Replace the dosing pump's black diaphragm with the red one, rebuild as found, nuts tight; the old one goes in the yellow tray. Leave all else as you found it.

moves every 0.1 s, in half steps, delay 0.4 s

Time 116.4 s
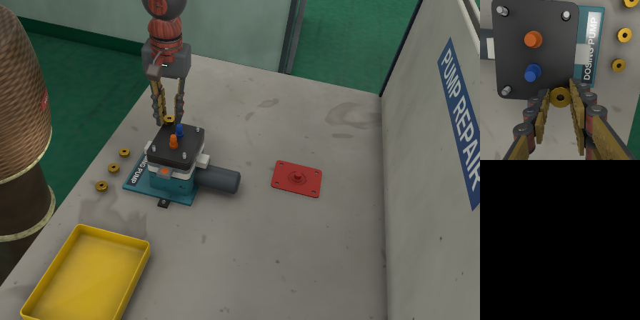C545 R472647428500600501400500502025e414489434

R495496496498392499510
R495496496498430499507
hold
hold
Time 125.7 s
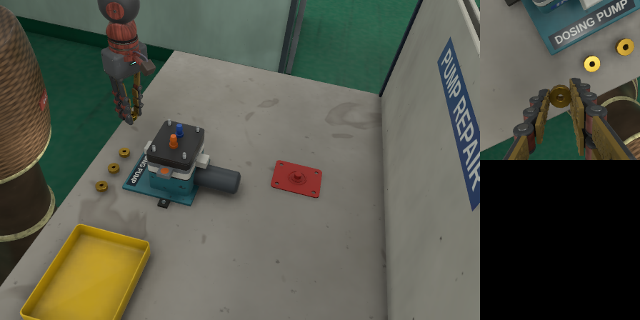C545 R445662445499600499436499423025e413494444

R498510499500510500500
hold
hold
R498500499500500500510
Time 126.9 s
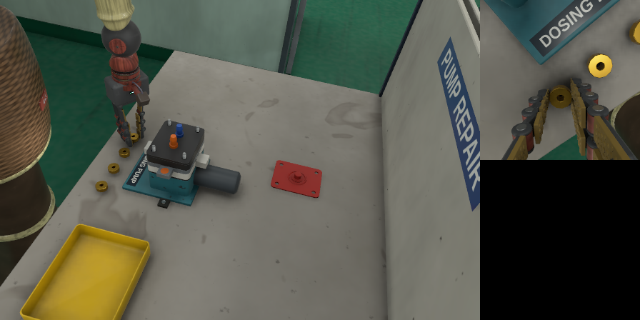C545 R445679445500600500423500436033e423507444

R500428500501514498540
R499406497500528500540
R502394494499536502540
R509394488499536502540
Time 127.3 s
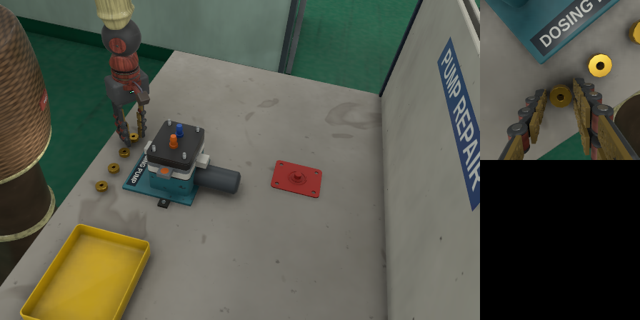C545 R445676445500600500423500436034e421504444

R522400476500536500540
R534408464502538501540
R546424447501538503540
R557442437499536502540
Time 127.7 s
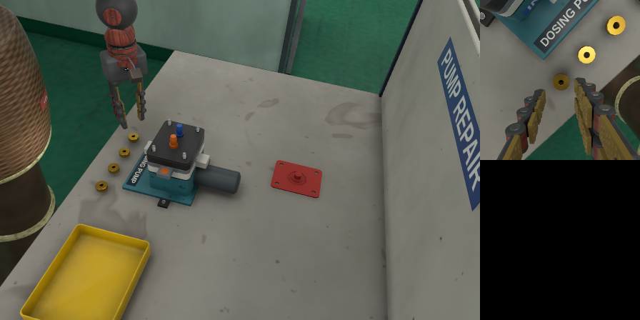C545 R445657444501600500412500452043e407488444

R567462428499536502540
R571478423500536500533
R572490421500536500500
R566496425498536499500
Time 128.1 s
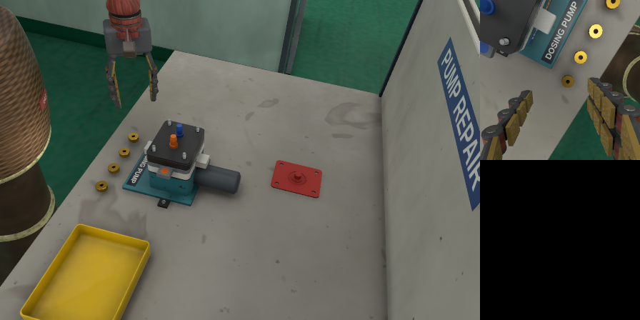C545 R453640436500600500403500477078e401480439

R556504438498536499500
R542516454498534499500
R523534475498522499500
R506548491
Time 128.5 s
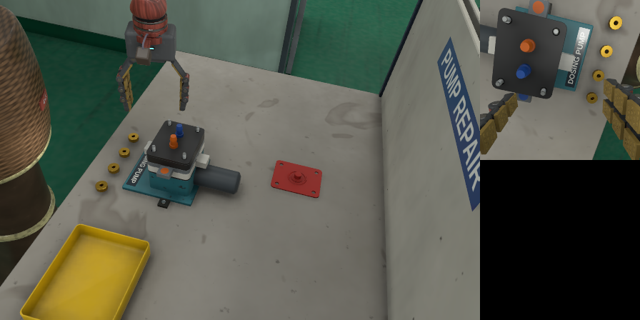C545 R467636422500600501400500500109e406482433

R497552503
R497540503
R497522503
hold
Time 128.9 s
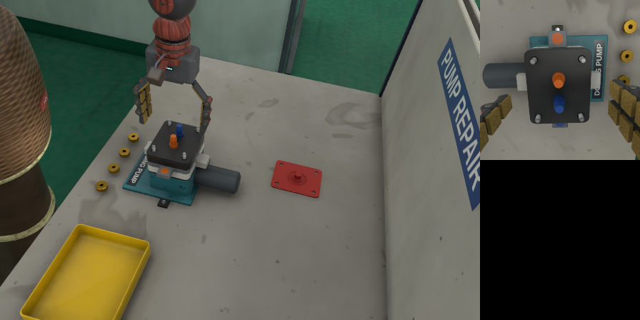C545 R477640412499600501403499523116e413488427

hold
hold
hold
hold
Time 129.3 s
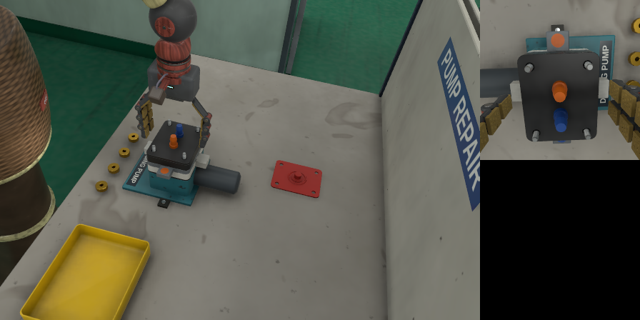C545 R477649412499600500403499523116e418494426

hold
hold
hold
R499508502
R499520504
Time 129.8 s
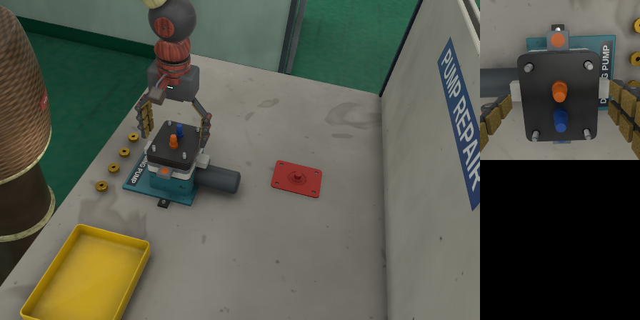C545 R477649412500600500403500523116e418494426

R497528503
R497524501
R498520499
R497518501
R497516501
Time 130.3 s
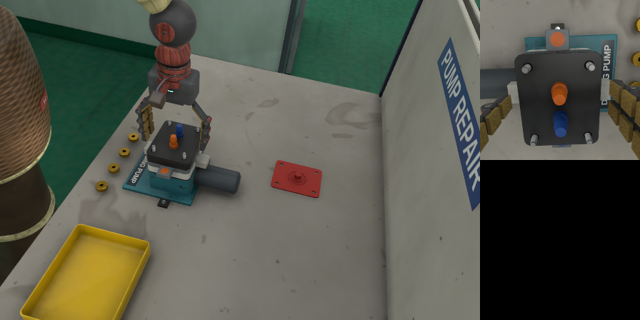C545 R477653412499600500403499523116e420496426

R497512501
R497506501
Re512500496
hold
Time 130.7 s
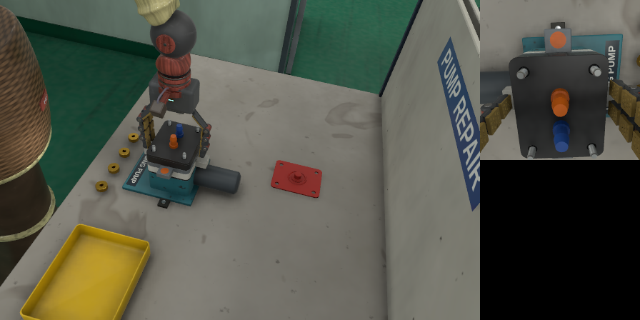C545 R477657412500600500403500523116e422499425

R497496501500500500470
hold
hold
hold
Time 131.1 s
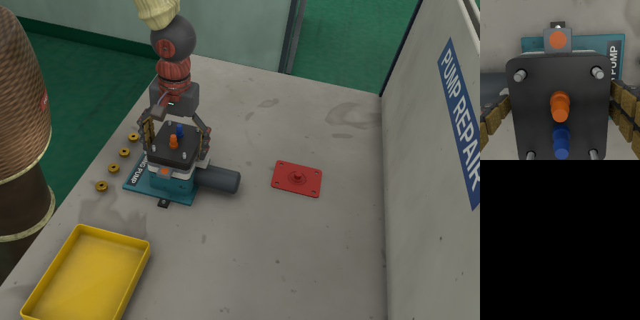C545 R477659412500600500403500523116e423500425

hold
hold
hold
hold
hold
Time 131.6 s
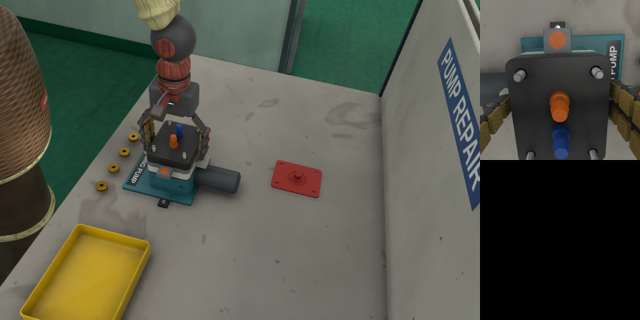C545 R477659412500600500403500523110e423500425

hold
hold
hold
R497478501
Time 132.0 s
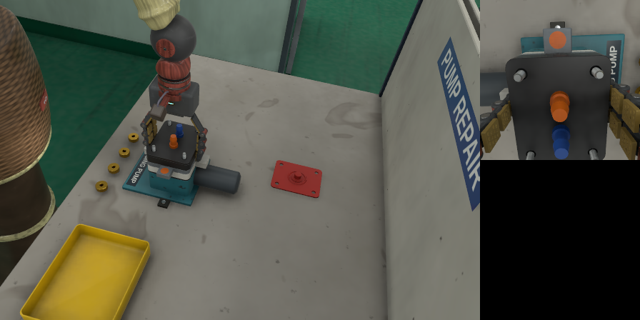C545 R477659412500600500403500523100e423500425

R497456501
R500432500
R497418501
R497422501
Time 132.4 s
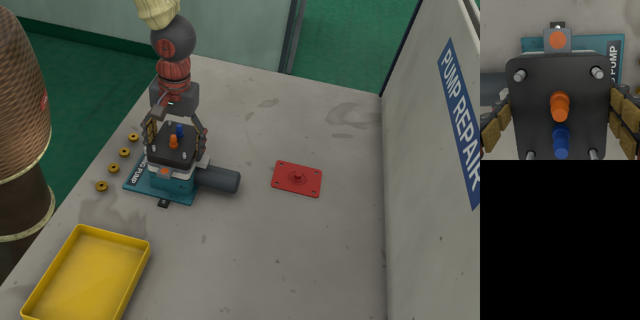C545 R477658412499600500403499523099e423499425

R502436507
R504460538500500500500
R510478573
R512488599
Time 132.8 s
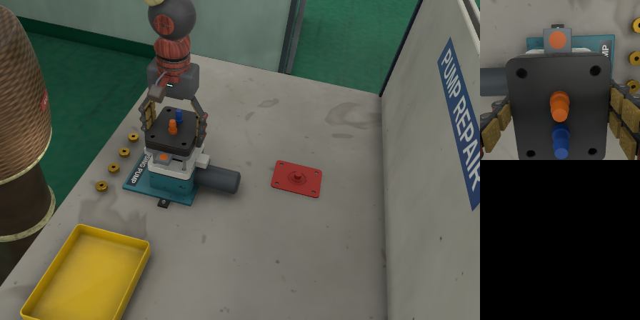C545 R476646412500600500403500523099e418492426

R515492609
R513494610
R513498608
R512506606
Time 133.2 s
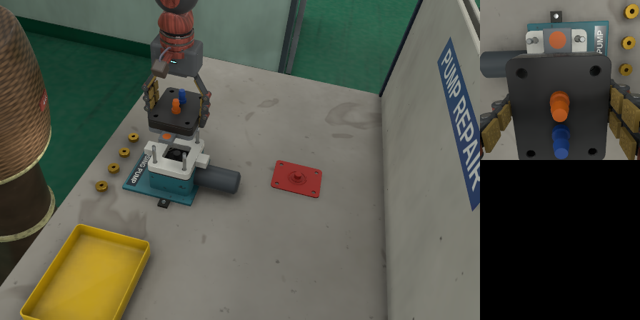C545 R479639425500600499403500523099e414487434

R514520602
R512540589
R509560575
R507580554503498499500
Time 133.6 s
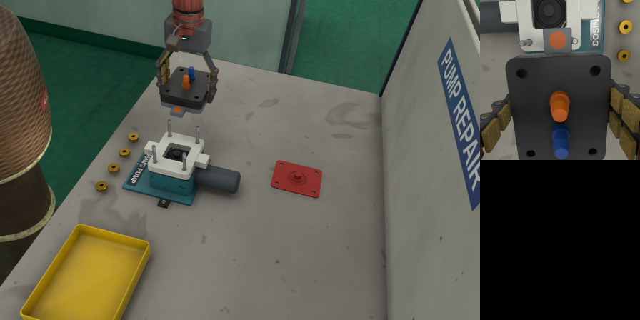C545 R481640445500600499403500523099e415488443

R503592536
R500600517
R499598504
R499582497
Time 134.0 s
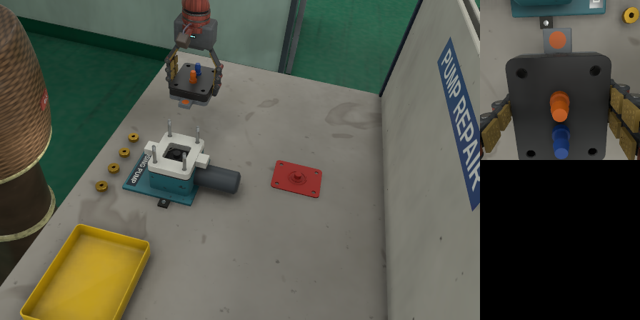C545 R484653465500600499403500522099e424498456

R499560497
R499534497
R497520497
R497506497
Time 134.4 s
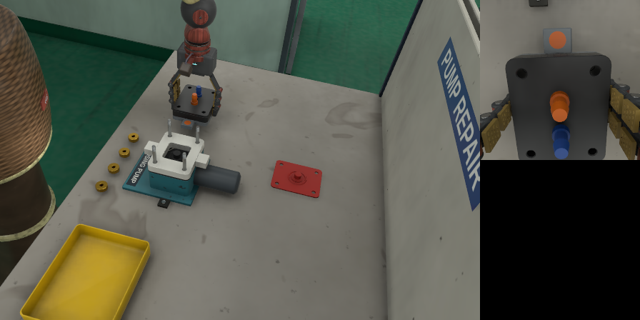C545 R484674467499600500402499522099e433513458

hold
hold
R499500497500500500512
hold
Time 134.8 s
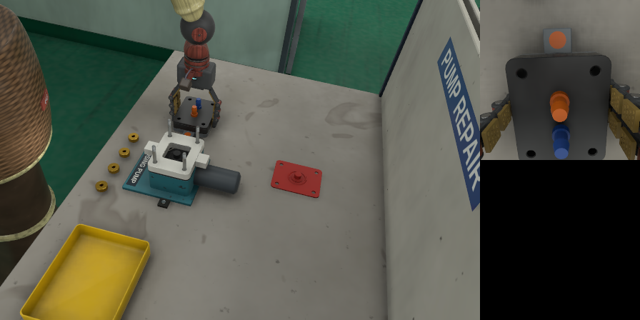C545 R484680467500600500402500522099e436518459

hold
hold
hold
hold
hold
